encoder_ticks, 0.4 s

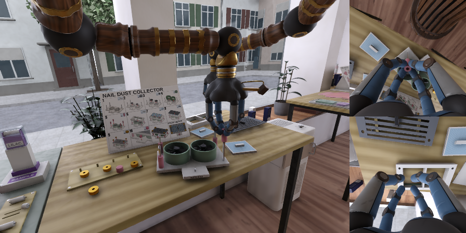R joints 53 73 -93 63 75 -80 -35, 779 -516 134, 0 0 -100, 68 73 0, 30, tips 0 -25 179, 25 0 178, 0 25 178, -25 0 179. L joints 1 68 -100 109 66 -88 90, 389 -193 146, -1 0 -100, -94 35 1, 13, tips 0 16 178, 17 0 178, 0 -16 179, -16 0 179. Torso joints 480. Base. Camera 8 219 378, 83 -47 -31, -51 -86 -6
2653,2874,995,2768,2905,1139,1650,30,0,-25,179,25,0,178,0,25,178,-25,0,179,2064,2818,907,3289,2795,1048,3067,13,0,16,178,17,0,178,0,-16,179,-16,0,179,480,0,0,2048

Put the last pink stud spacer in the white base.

2652,2874,995,2767,2905,1140,1649,31,0,-25,179,25,0,178,0,25,179,-25,0,178,2063,2812,889,3276,2783,1067,3064,0,0,7,173,1,0,170,-1,-3,171,-1,1,170,481,0,0,2048
